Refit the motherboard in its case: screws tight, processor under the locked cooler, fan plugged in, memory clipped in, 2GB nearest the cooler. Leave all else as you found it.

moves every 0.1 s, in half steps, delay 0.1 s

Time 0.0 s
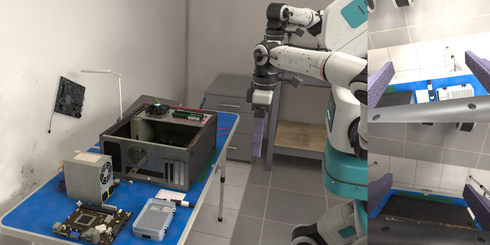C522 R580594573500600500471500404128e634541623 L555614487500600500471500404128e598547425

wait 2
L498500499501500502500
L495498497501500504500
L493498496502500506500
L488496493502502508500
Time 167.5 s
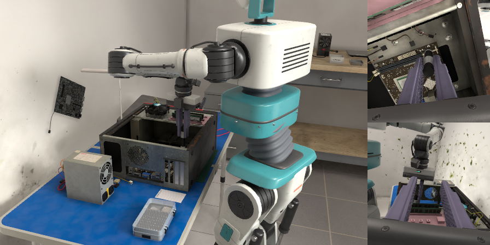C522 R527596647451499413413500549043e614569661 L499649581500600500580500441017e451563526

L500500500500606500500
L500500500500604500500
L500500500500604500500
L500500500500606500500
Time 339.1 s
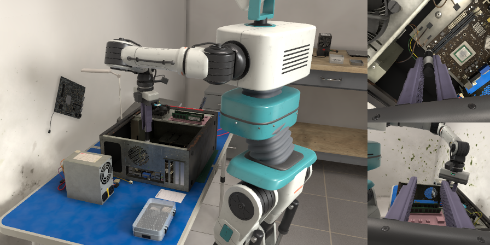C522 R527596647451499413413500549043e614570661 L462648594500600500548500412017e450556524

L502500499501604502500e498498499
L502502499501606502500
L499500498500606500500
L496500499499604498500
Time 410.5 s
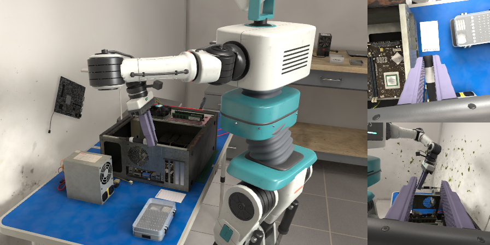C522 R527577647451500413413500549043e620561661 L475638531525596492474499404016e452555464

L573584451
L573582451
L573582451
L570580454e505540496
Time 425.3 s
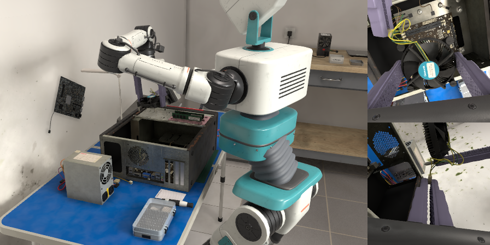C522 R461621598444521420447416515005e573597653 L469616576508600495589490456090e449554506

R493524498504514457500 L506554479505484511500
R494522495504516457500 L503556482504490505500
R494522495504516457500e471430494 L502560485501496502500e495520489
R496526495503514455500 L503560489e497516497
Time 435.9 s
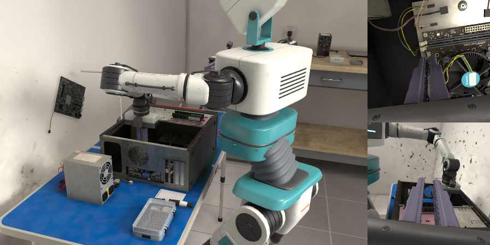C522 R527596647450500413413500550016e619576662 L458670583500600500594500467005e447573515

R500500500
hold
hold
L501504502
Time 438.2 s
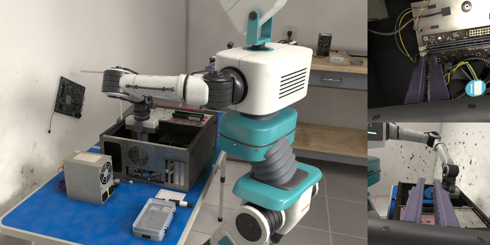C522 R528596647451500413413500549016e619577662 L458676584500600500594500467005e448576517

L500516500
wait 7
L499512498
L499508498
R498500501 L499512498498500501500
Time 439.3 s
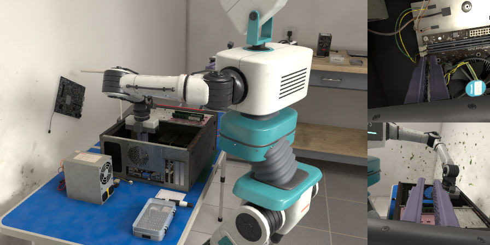C522 R528596647451500413413500549016e619577662 L458676584500600500594500467005e448576517

L500518500
L500520500
L499522498
hold
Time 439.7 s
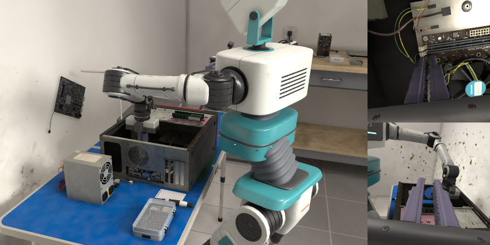C522 R528595646451500413413500549016e619577662 L458676584500600499594500467005e448577518

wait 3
L500508500
L500500500
L500498500
hold
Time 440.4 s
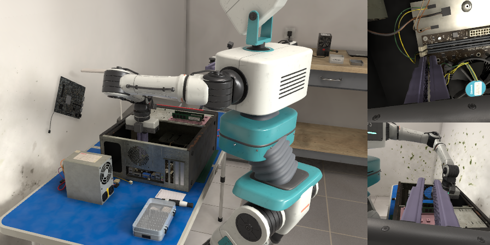C522 R527596647450500413413500550016e619577662 L458676584500600499594500467005e448576517

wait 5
L500496500
hold
hold
hold
L500496500500500500510
L500496500500500500508
hold
hold
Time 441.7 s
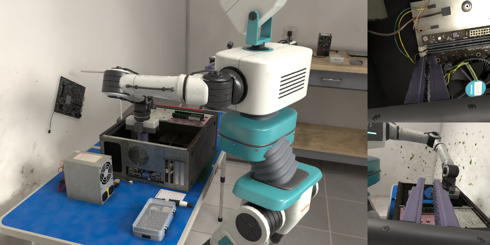C522 R527596647451500413413500549016e619577662 L458676584500600499594500467005e448576517

L499498498
hold
hold
hold
hold
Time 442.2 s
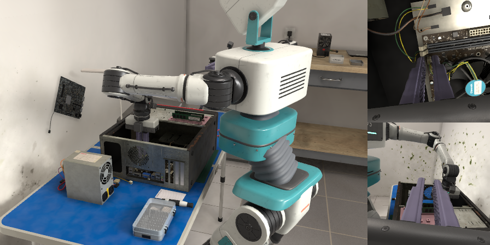C522 R527596647451500413413500549016e619577662 L458675584500600499594500467013e448576517

hold
hold
L500502500
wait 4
L500480500
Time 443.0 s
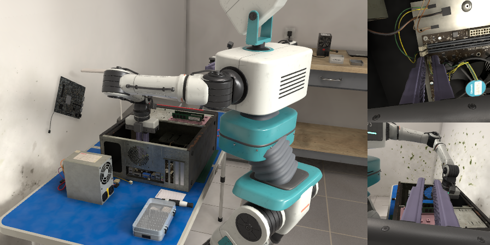C522 R527596647451500413413500549016e619577662 L458676584500600499594500467013e448576517

L500460500
L500446500
L500444500
L500452500
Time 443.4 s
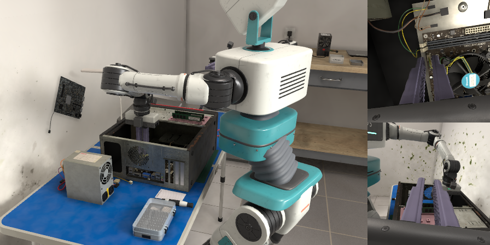C522 R527596647451500413413500549016e619577662 L458668584500600499594500467013e447573516

L500466500
L500480500
hold
hold
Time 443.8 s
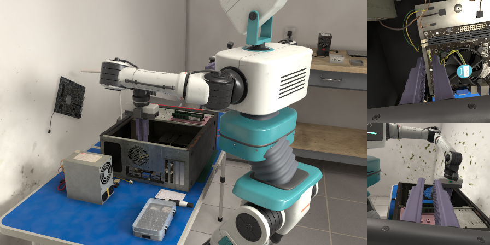C522 R527596647451500413413500549016e619577662 L458660584500600499594500467013e447569514

hold
L514500483500500500540e498488486
L528498469500500500540
L536498460502500499540
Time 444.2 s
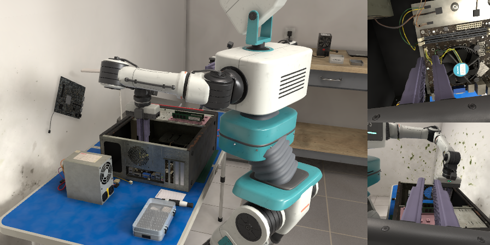C522 R527596647450500413413500550016e619577662 L460660582500600499594500467013e447568513

L537500455500500500540
L537498455500500500540
L536500460500500500540
L527514471499500498540
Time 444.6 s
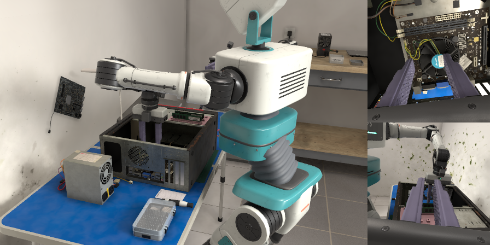C522 R527596647451500413413500549016e619577662 L468660572499600500594501467053e446566506

L514524483498500499540
L506518492498500499540
L502506499500500500536
hold
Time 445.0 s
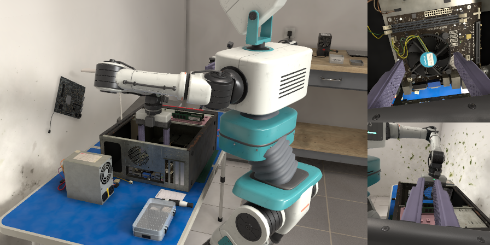C522 R527596647451500413413500549016e619577662 L471663569500600500594500467100e446568504

hold
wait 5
L498500501
hold
hold
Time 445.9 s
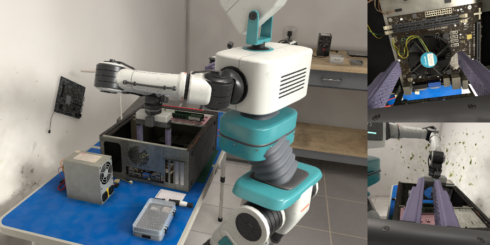C522 R527596647451500413413500549016e619577662 L471663569500600500594500467103e446568504

hold
L499518496
L498536494
L500542494
L499536498
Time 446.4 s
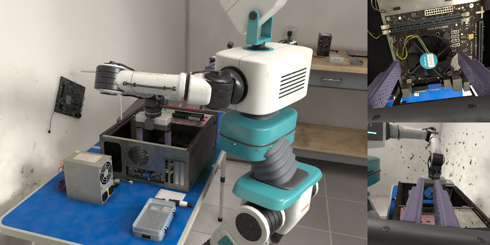C522 R527596647451500413413500549016e619577662 L471667568500600500594500467103e446570504

L500528500
L500522500
L500512500
L500504500
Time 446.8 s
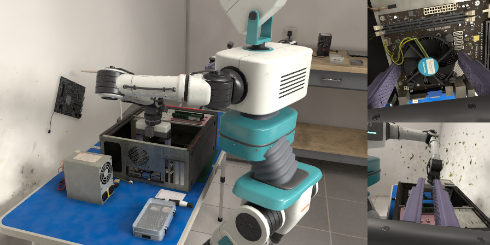C522 R527596647451500413413500549016e619577662 L471674568500600500594500467103e446574505

hold
hold
L500500500500500500466
hold
hold
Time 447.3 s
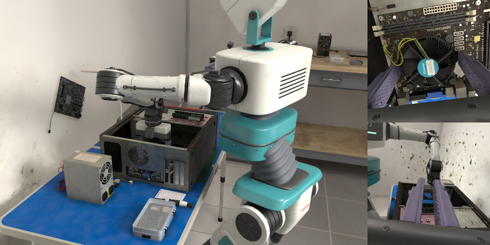C522 R527596647451500413413500549016e619577662 L471674568500600500594500467103e446574506

hold
hold
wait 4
L500494500
L498488501e500484500
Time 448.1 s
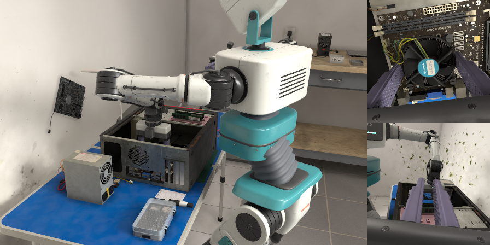C522 R527596647451500413413500549016e619577662 L471674568500600500594500467090e446574505

L493482504e500484500
L489482505
L487486504
L487492504
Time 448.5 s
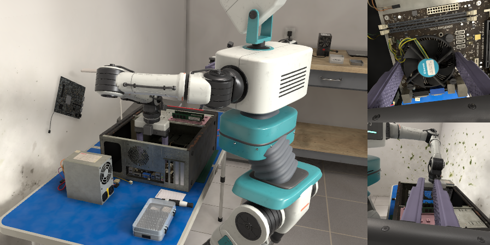C522 R527596647451500413413500549016e619576662 L469671569500600500594500467090e446572505

L492504502
L498512501
L500514500
L500510500
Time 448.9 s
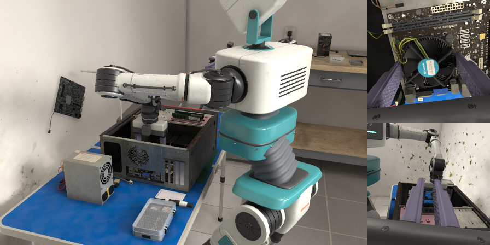C522 R527596647451500413413500549016e619576662 L467672569500600500594500467090e446572505

hold
L500500500
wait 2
L499502502
L499502502502498499500
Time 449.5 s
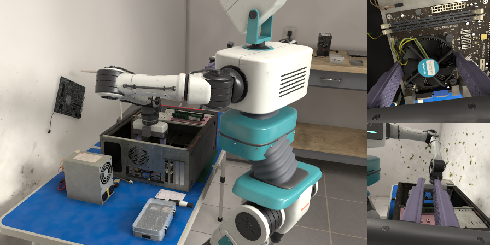C522 R527596647451500413413500549016e619576662 L467674569500600500594500467090e446573505

L500504500
L500504500
L500504500
L500504500
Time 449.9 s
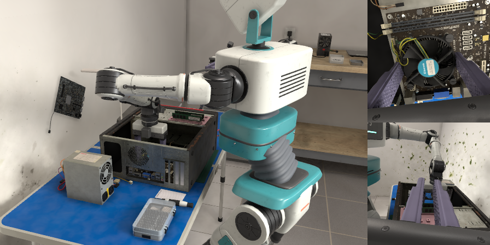C522 R527596647451500413413500549016e619576662 L467675569500600500595500468090e446574505

L500504500
L500504500
hold
hold
L500504500500500500510
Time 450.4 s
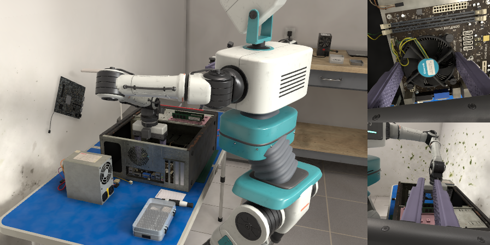C522 R527596647451500413413500549016e619576662 L467675569500600501595500468090e446574505

hold
hold
L500502500
hold
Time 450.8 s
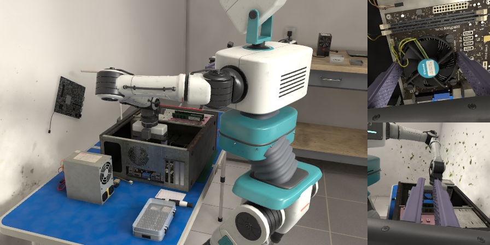C522 R527596647451500413413500549016e619576662 L467676569500600501595500468100e446574505

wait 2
L500472500
L500446500
L500442500
L500452500
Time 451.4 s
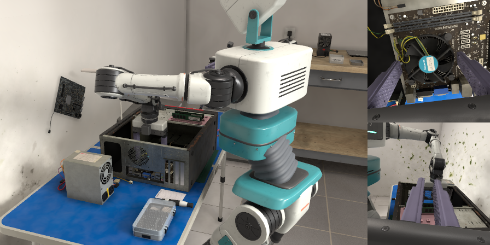C522 R527596647451500413413500549016e619576662 L467670569500600501595500468100e445571504

L500472500
hold
hold
hold
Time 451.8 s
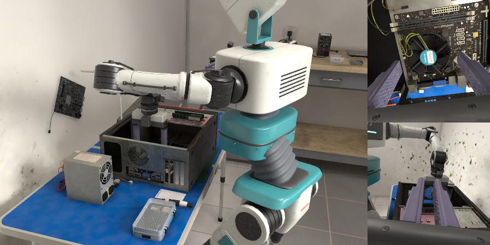C522 R527596647451500413413500549016e619576662 L467663569500600501595500468100e445568502

L500500500498500501460
L500500500498500501460
L500500500500500500460
L500500500500500500460
L500500500500500500460
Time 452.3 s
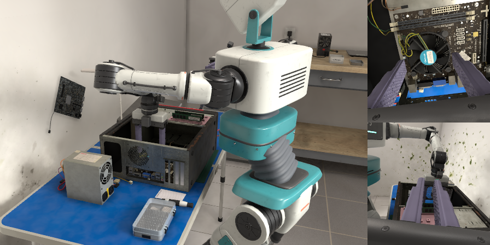C522 R527596647451500413413500549016e619576662 L467663569500600500595500468073e446568503

L500500500500500500460
L500500500500500500460
L500500500500500500460
L500500500500500500474
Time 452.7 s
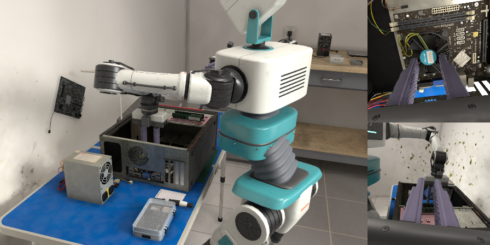C522 R527596647451500413413500549016e619576662 L467663569500600500595500468026e446568503

hold
hold
hold
hold
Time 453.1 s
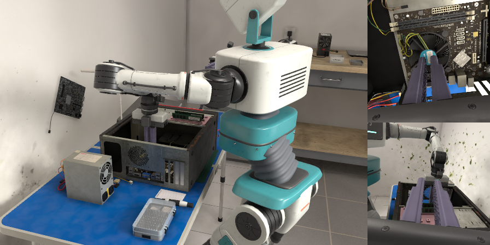C522 R527596647451500413413500549016e619576662 L467663569500600500595500468000e446568503

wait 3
L501506504
L502512508
L502516506
L499516502
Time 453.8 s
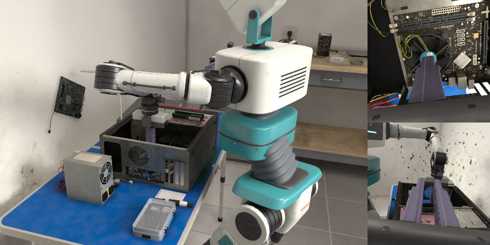C522 R527596647451500413413500549016e619576662 L468664570500600500595500468000e446569504

L500516500e502502506
L502516499e499502504
L502520499e501508502
L502528499e500508506
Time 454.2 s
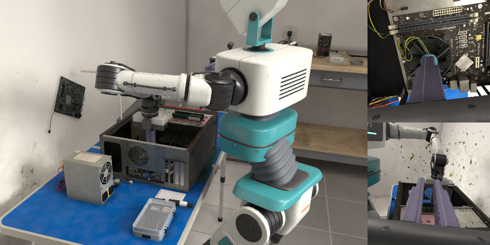C522 R528596647450500413413500550016e619577662 L467667570499600500595500468000e446570505

L502528499499500498500e500512506
Le499512504
hold
hold
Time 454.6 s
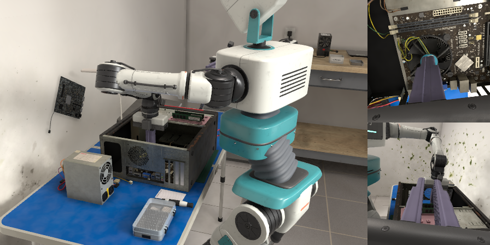C522 R528595646451500413413500549016e619576662 L467667570499600500595501468000e446569505

L502518499
L502506499
L502492499
L500482500
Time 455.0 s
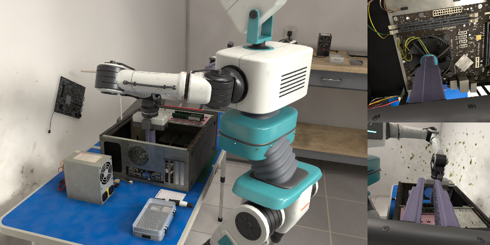C522 R527596647451500413413500549016e619576662 L467667570500600500595500468000e446569505

L500484500
hold
hold
hold
L526490515500482500500
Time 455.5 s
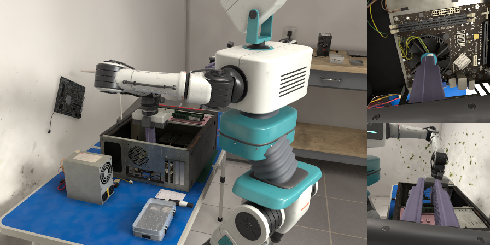C522 R527596647451500413413500549016e619576662 L468664570500600500595500468000e446568504

L549486531500466500500
L555502536500462500500
L549524531500466500500
L529534519500480500500
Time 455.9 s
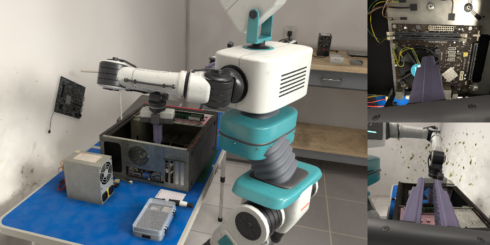C522 R528596647451500413413500549016e619576662 L476663575500600500599500487000e447568512

L510534505
L500526500
L500518500e501502504
hold
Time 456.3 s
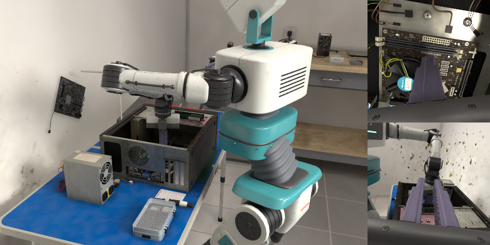C522 R527596647451500413413500549016e619576662 L480670578500600500600500496000e448573517

L500508500500506500500
L502508499500532500500
L504508499502560499500
L504508499502572499500
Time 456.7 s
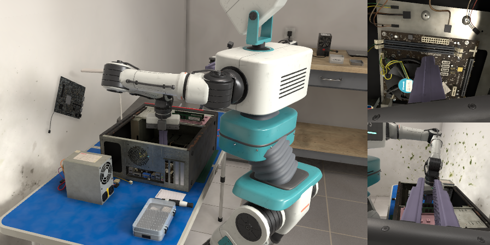C522 R527596647451500413413500549016e619577662 L480670578500600500599500486000e448572517

L503508497500574500500
L503508497500576500500
L503508497499576498500
L503508495499576498500e500496500
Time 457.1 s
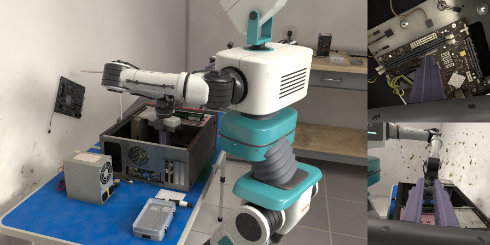C522 R528596647450500413413500550016e619577662 L481670577500600500577500436000e448571517

L501508496500576500500e501492502
L501508496500576500500e501494502
L498508494500574500500
L498508494500574500500
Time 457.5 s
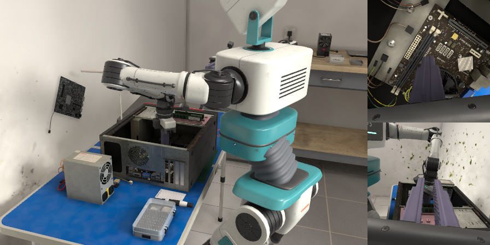C522 R528596647451500413413500549016e619577662 L481670577500600500531500405000e448570518

L498508494500570500500
L497508497500544500500
L498508499500516500500
hold
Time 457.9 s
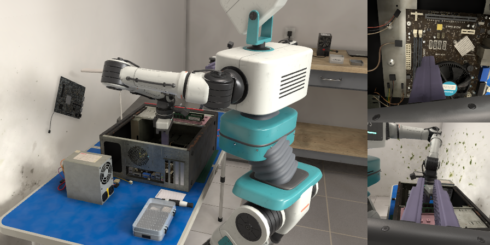C522 R528596647451500413413500549016e619577662 L481670576500600500486500401000e448569517

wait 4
L498498499
L498486499500498500500
L497468497500484500500
L495456491500462500500
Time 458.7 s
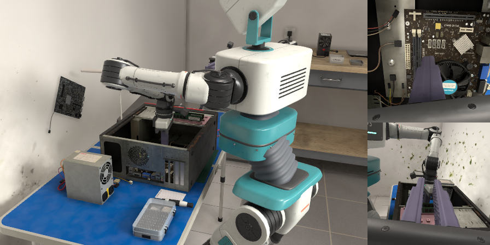C522 R527596647451500413413500549016e619577662 L481669576500600500485500401000e448569517

L497468489499436498500e499478484
L497486489499418498500
L495496485498410501500
L493496483498408501500
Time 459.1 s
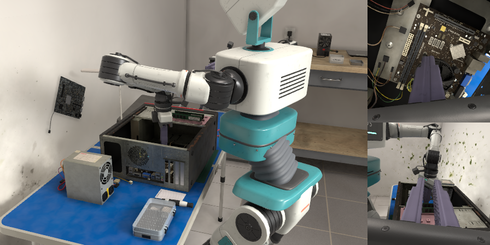C522 R527596647451500413413500549016e619577662 L480662574501600500529500404000e447565513

L495498483500406500500
L494498481500406500500
L494500481500408500500e499494482
L492500481500408500500
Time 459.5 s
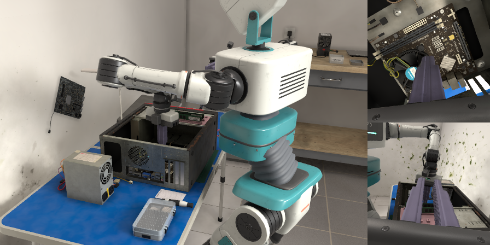C522 R527596647451500413413500549016e619577662 L479662570500600500585500447000e446565508

L493500483500406500500
L494502481498406501500
L494502481498408501500
L493502483500408500500e499502482
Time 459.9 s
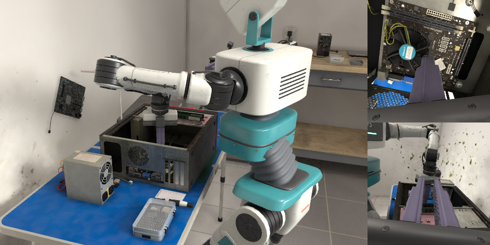C522 R527596647451500413413500549016e619577662 L478662566500600500599500515000e446565504

L495504483500408500500e499500482
L495504483500408500500e499502482
L493504483500406500500e498504480
L493506485500408500500
